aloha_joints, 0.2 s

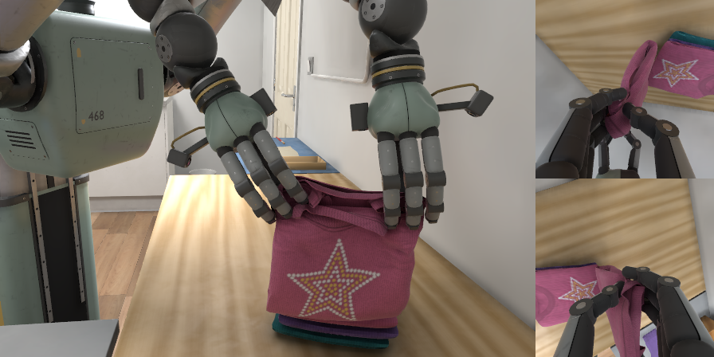R joints 127 2 -133 71 -70 32 -131, 667 -122 236, 21 -20 -96, 20 -95 24, 4, tips 0 -5 142, 23 6 144, 0 17 148, -23 12 146. L joints 130 -13 -107 98 -69 -2 129, 522 -154 235, 61 -7 -79, -21 95 -24, 4, tips 0 5 142, 23 -6 144, 0 -17 148, -23 -7 145. Torso joints 666. Base. Camera 687 -608 398, -37 89 -27, 92 39 3
[2.274, -0.228, -1.861, 1.714, -1.209, -0.031, 2.255, 0.04, 0.000, 0.005, 0.142, 0.023, -0.006, 0.144, 0.000, -0.017, 0.148, -0.023, -0.007, 0.145, 2.220, 0.038, -2.316, 1.243, -1.223, 0.552, -2.294, 0.03, 0.000, -0.005, 0.142, 0.023, 0.006, 0.144, 0.000, 0.017, 0.148, -0.023, 0.012, 0.146, 0.666, 0.000, 0.000, 0.000]

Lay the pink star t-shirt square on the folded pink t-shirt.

[2.255, -0.229, -1.873, 1.733, -1.205, -0.057, 2.273, 0.00, 0.000, -0.003, 0.139, 0.023, -0.005, 0.143, 0.000, -0.005, 0.143, -0.023, -0.005, 0.143, 2.203, 0.044, -2.308, 1.261, -1.209, 0.525, -2.270, 0.00, 0.000, 0.002, 0.138, 0.023, 0.006, 0.144, 0.000, 0.004, 0.143, -0.023, 0.006, 0.144, 0.666, 0.000, 0.000, 0.000]
